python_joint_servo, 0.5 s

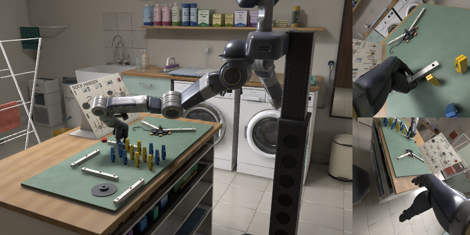R joints 106 43 -50 111 86 -116 -53, 270 -402 172, 0 0 -100, 71 71 0, 96, tips 15 -12 123, 21 106 124, 4 106 125, -13 107 122, -28 104 102. L joints 2 63 43 29 -2 -100 -110, 603 209 32, 0 0 -100, 1 100 0, 5, tips 15 -32 125, 16 -60 126, 6 -43 74, -10 -41 66, -22 -39 60. Torso joints 613. Base. Camera -248 1390 603, 42 -86 -30, -90 -43 -1
right.servo_j([1.859, 0.756, -0.869, 1.940, 1.503, -2.019, -0.922])
right.gripper.move(0.096)
right.move_thumb(0.015, -0.012, 0.123)
right.move_index(0.021, 0.106, 0.124)
right.move_middle(0.004, 0.106, 0.125)
right.move_ring(-0.013, 0.107, 0.122)
right.move_little(-0.028, 0.104, 0.102)
left.servo_j([0.030, 1.102, 0.742, 0.512, -0.042, -1.737, -1.923])
left.gripper.move(0.005)
left.move_thumb(0.015, -0.032, 0.125)
left.move_index(0.016, -0.060, 0.126)
left.move_middle(0.006, -0.043, 0.074)
left.move_ring(-0.010, -0.041, 0.066)
left.move_little(-0.022, -0.039, 0.060)
torso.move(0.613)
base.move(0.000, 0.000, 0.000)

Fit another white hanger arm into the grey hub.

left.servo_j([0.026, 1.097, 0.743, 0.522, -0.041, -1.739, -1.924])
left.gripper.move(0.000)
left.move_thumb(0.016, -0.043, 0.121)
left.move_index(0.018, -0.046, 0.122)
left.move_middle(0.006, -0.043, 0.071)
left.move_ring(-0.010, -0.041, 0.063)
left.move_little(-0.021, -0.039, 0.057)
